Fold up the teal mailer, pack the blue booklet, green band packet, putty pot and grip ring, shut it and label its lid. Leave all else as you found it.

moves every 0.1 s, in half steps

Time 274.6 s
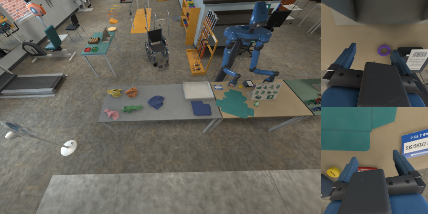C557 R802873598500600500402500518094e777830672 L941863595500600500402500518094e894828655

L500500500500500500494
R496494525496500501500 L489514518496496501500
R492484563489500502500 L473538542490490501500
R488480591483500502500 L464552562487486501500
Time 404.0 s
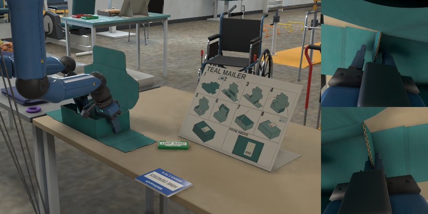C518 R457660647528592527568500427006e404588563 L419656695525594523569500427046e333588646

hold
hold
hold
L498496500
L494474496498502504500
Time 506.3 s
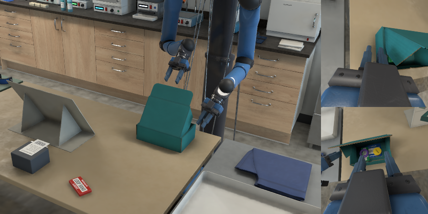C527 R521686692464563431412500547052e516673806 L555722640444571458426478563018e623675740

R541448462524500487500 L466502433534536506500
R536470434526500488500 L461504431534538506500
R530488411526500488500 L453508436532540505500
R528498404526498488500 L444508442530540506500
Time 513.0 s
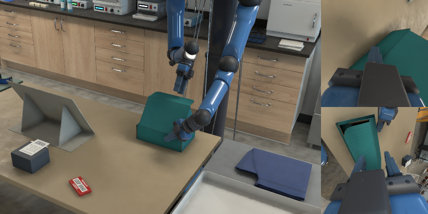C527 R529692668474583451461444427052e528675768 L515737630434569528472442577000e588657675

hold
R500500500
hold
R497510497500498500500
R491528490503494499500
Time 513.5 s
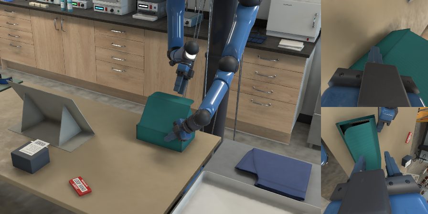C527 R528692667474583451462444426052e527675768 L515737631434569528472442577000e588657675

R489544488505494498500
R493548491505496498500
R496546494508498496500
R498548495510500495500
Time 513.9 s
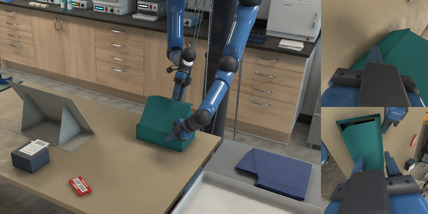C527 R527702665478586454463449423052e527675768 L515737631434569528472442577000e588657675

R496548492513500494500
R496546492513500494500 L500500500
R498544495503500499500
R502542505487500506500
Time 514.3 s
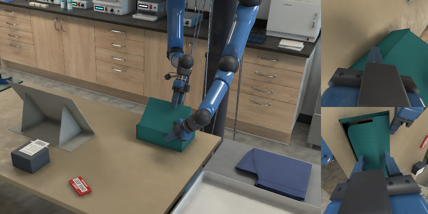C527 R526711664481590461461456419052e527675765 L515737631434569528472442577000e588657675

R506540513477500511500
R506538513472500513500
R506538513474500512500
R504536512479498512500
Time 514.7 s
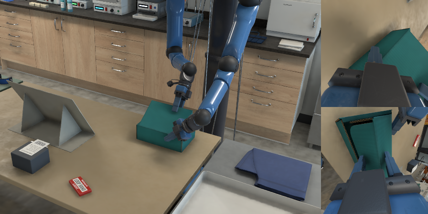C527 R528720667473579445465439429053e526676777 L515737631434569528472442577000e588657675

R505530510492498504500
R503522510513500494500
R504512508528500487500
R506510508533500484500
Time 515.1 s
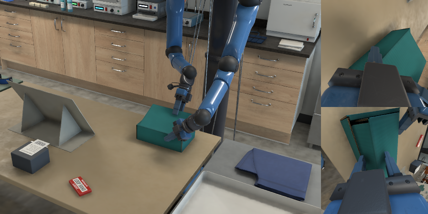C527 R528725669474581447465441427052e525676777 L515737631434569528472442577000e588657675

R506514508536500483500
R505522510536500483500
R503530510531500485500
R504536508523500489500
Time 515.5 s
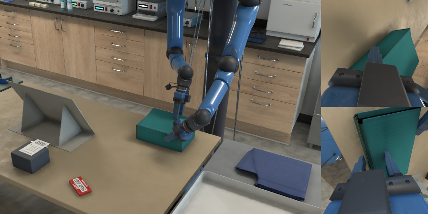C527 R530729671486594470459466415052e526675767 L515737631434569528472442577000e588657675

R502532505515500495500
R501520503
R499510502503500499500
hold
